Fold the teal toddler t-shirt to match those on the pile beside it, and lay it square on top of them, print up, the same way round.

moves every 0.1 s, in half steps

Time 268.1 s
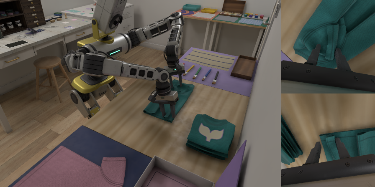C534 R539665440521597487415525547040e460590426 L556663506519598489402519496041e557586579

R500500500516500530500 L498500500515500528500
R500500500516500528500 L500500500515500528500
R500500500516500528500 L500500498515500526500
R500500500515500528500 L500502500515500526500
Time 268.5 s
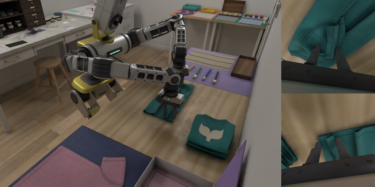C534 R539665440499600500413499548040e468596430 L556663505498600501400499497041e558589575

R500500500515500528500 L500500500515500528500
R500500500515500528500 L500500500515500528500
R500500500515502528500 L498502500513500525500e504510472
R498500502509502516500 L496500499507500516500
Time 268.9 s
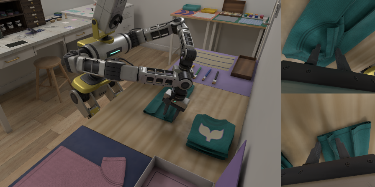C534 R539665440481598510415478548040e478603439 L555663505480597510402481496041e559592569

R493500503503500505500 L494500499
R487498503 L486500499
R484498509 L478500497
R479500512 L474500497
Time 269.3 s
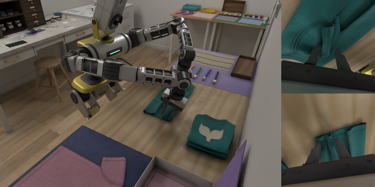C534 R536664442479597512415476547041e476603438 L552663505478597511402478496041e559592569

R477500513 L470500496
R475500513 L470500496
R475500513e479480483 L470498496
R475500513 L468500495
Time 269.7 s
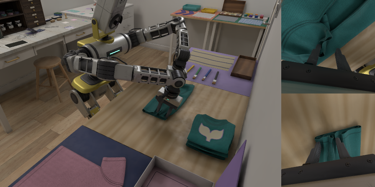C534 R531665444479597512415476547041e472599433 L546663504478597511402479496041e559591568

R475500513 L468500495
R475500513 L470500496
R476496515 L470498496
R474490515 L470494496
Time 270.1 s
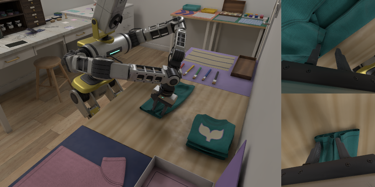C534 R525664448479597511415476547040e467596430 L538663503478597511402479496041e558590566

R475486513 L468488495
R475480513 L468480495
R477474513 L470474496
R477470511 L474468497
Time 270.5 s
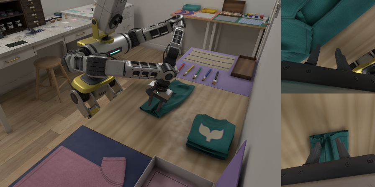C534 R519659451479597511415476547040e463592427 L532658502478597511402479496041e557587565

R481470510 L478468497e489476496
R486476509 L484476499e490480498
R490484506 L490484500e495492497
hold
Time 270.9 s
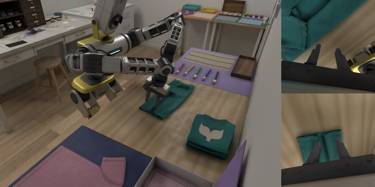C534 R516654452479597512415476547040e460589427 L528653502478597511402479496041e555583564

hold
L500500500
hold
R500500500500500500496 L500500500500500500496
R500500500498496500500 L504500501
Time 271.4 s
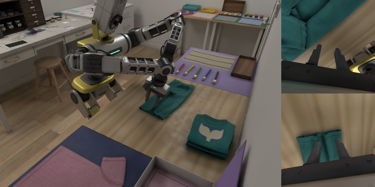C534 R516655452479597511415476547036e460589427 L528653502478597511402479496037e555583564

R498500500498490498500 L508500500500498498500
R494498501499484496500 L514498501500496498500
R490498500499476496500 L518496502500494498500
R487498501497470495500 L526494503500490498500
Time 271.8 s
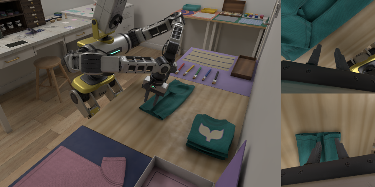C534 R515654452480598507408479534036e458589426 L532652502479597511402480492037e555583565

R485498501495466493500 L535494501500488498500
R483496503497464493500e483488494 L541494499501486496500
R483498504497466493500e483488494 L546494496503482497500
R483498504497466493500e483490494 L551492491503480495500
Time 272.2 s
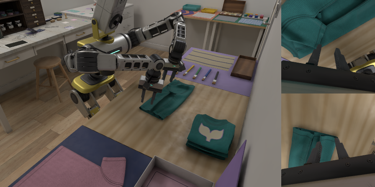C534 R511654453485599500402485509036e455587425 L541651501480598509404482479037e556584567

R483498504497464493500 L552492485501480494500
R485498505497464493500 L550492478501478494500
R486500507497466493500 L547494473501478494500
R489500506495466493500 L540496468501478494500
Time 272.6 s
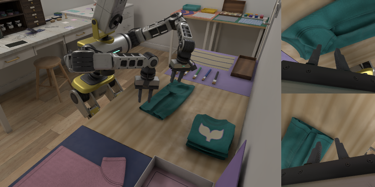C534 R508654454490599495402490485036e451586423 L551649497483598507407486466037e556584564

R492500507495466493500 L532496464501478494500
R495500505497466493500 L525496458501478494500
R495502505497466493500 L520498455501478494500
R494504507497464493500 L512500452501480494500
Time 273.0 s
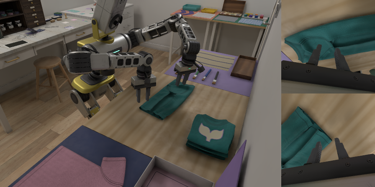C534 R506654456499599490410495457036e449586422 L557648487486599506415491448037e554584555

R496504507497464493500 L505500450501480494500
R499502506497466493500 L499500449501478494500
R501502506497466493500e489498496 L493502447501478494500e480496451
R503504505497466493500 L489504446499478494500e478498448
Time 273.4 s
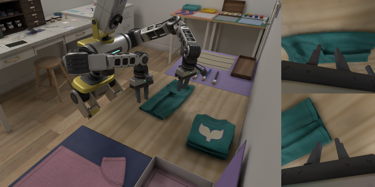C534 R506654457507599488425498434036e446587420 L557649475489599505424495435037e551584544

R503504505497466493500 L483504445499478494500e476500450
R503504505497468493500 L479506446501478494500
R503504505497472493500 L474506447501478494500
R503506505499480496500 L470506451501478496500
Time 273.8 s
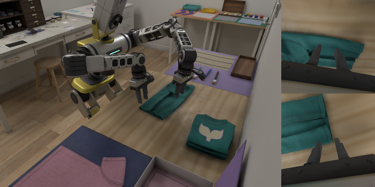C534 R507655458515598489442500419036e444588419 L552650463493600504436499423037e545585533

R503506505498490498500 L469508452501480496500
R505506505 L466510456501486496500
R505506503500498500500 L466510460500492498500
R506506501 L467510462
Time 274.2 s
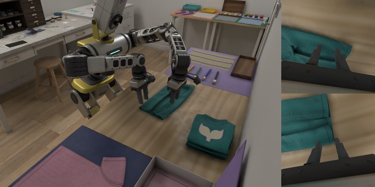C534 R508657459516598489445500417036e445588419 L544652454494600505444500417037e539588523

R503508503 L466512466
R503508503 L467512471
R505506503 L471514475
R506506501 L474516480
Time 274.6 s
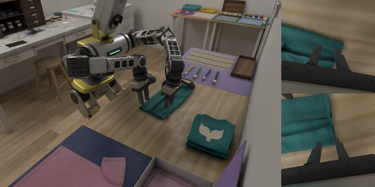C534 R509658460516598489444500417036e447589420 L537655448494600505444500417037e534591517

R504508501 L475514484
R502508500 L478514487
R504508501 L482516490
R504508501 L489516496
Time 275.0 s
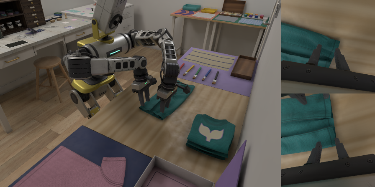C534 R510660460516598489444500417036e448590420 L533658445494600504444500417037e531593514

R502508500 L492514498
R500506500 L494512499
R500506500 L496512499
L498510500
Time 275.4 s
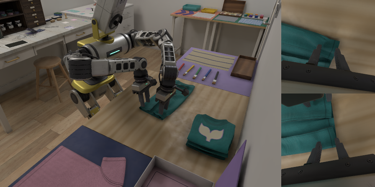C534 R510661460516598489444500417036e448591420 L532661445494600504444500417037e531594514

R500504500 L498506500
L500504500
hold
hold
hold
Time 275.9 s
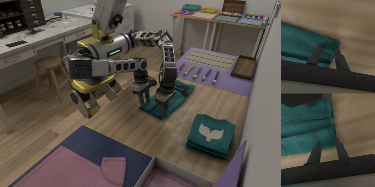C534 R510662460516598489444500417036e449591420 L532662445494600504444500417037e531595514

R502504500 L500504502
R502510500 L500512502
R502512500 L500516502
R502514500 L500516502
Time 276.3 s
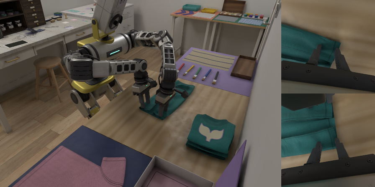C534 R511664460516598489444500417036e449592420 L531664445494600504444500417037e532595514

R502514502 L502516502
R502512502 L502516500
R502510500 L502512500
R502508498 L500510500
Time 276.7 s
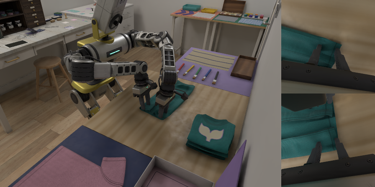C534 R511666460516598489444500417036e450593420 L532667446494600504444500417037e532597514

L500510502
R500502500
hold
R500504500
hold
R500504498
L500506500
R502506500
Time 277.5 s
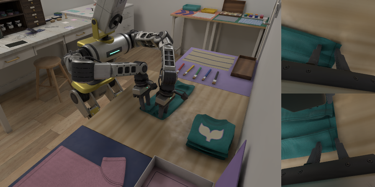C534 R511667460516598489444500417036e450594420 L532667446494600504444500417037e532597514

L500508502
hold
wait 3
R500504498500500500497 L500508500500500500497
R500506498
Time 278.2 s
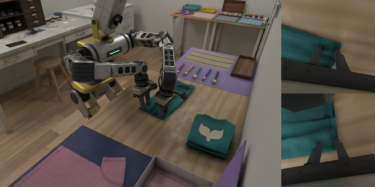C534 R511667460516598489444499417034e451594420 L532667446494600503444500417034e533597514

R500506498500500500497 L500508502502500500497
hold
R500506500500500500497 L500506500500502500497
L500508500
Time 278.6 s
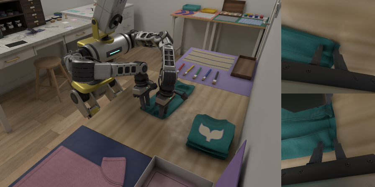C534 R511667460516598489444500417029e451594420 L532667446495600504444500417029e533596514

R500506500502500500497 L500508502502500500497
hold
R500506498500500502497 L500508500502500500497
hold
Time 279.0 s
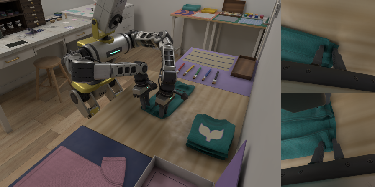C534 R511667460516598489444500417024e451594420 L532667446495600504444500417024e532597514

R500506498500500500497 L498510502500500500497
hold
R498506498500500500497 L500508502502500500497
hold
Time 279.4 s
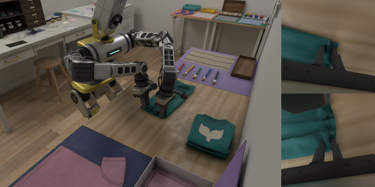C534 R511667460516598489445500417019e450594419 L532667446495600504444500417020e533596514

R500506500500500500497 L498510500502500502497
hold
R500506500500500502497 L500510502500502500497
hold
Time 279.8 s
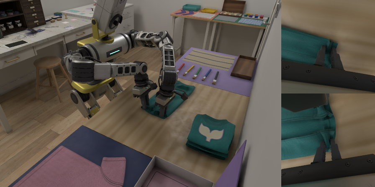C534 R511667460516598489444500417015e451594420 L532667446494600504444500417016e533597514

R500508498500500500497 L500510502502500500497
hold
R498506498502500502497 L498508500502500500497
hold
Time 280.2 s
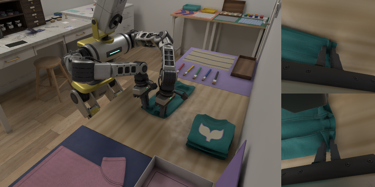C534 R511667460516598489445500417012e451594419 L532667446495600504444500417013e532597514

R500506500500500500497 L500510502500500500497
hold
L500508500502500500497
R498508498
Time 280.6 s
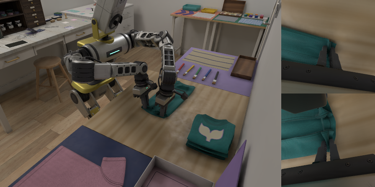C534 R511667460516598489445500417010e451594419 L532667446495600504444500417009e533596514

R498508498500500502497
R498506498500500502506
R498506498500500500506 L500510502
R498508498500502500506
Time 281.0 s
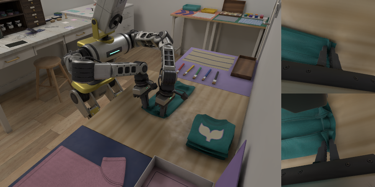C534 R511667460517598489445500417009e450594419 L532667446495600504444500417009e533597514

hold
R500506500500500502500
L498508500
hold
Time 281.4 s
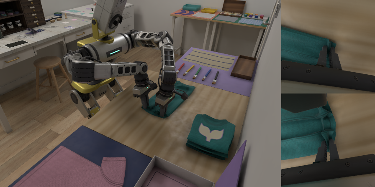C534 R511667460516598489444500417009e451594420 L532667446495600504444500417009e532596514

R498508498
L500508502
R498506500
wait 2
R498504498502500502504 L498506500502500502497
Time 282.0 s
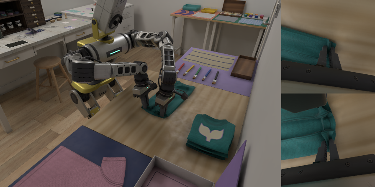C534 R511667460516598489444500417009e451594419 L532667446495600504444500417009e533596514

R497500495 L498502498499500504500
R495498493499500504500 L495498495
R495496493495500503500 L493496492497502503500
R494494489495500503504 L492496490497500503500
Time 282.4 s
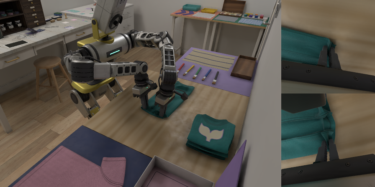C534 R510666459514598488444498417007e450593419 L531666444492600502443497418007e533597514

R491494486495500503500 L490494488495500503500
R488494481493500505500 L487494483493500505500
R486496479490500506500 L486496479490500506500
R484496478490500506500 L485498476490500506500
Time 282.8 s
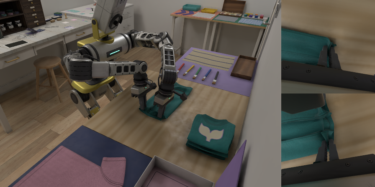C534 R507665454510598482445491417007e449592419 L528665440489599497444491418007e532597513

R485496476490500506500 L483496476490500506500
R485494476490500506500 L485492476490500506500
R487490477490500506500 L487488477490500506500
R486484479490500506500 L486484481492500507500
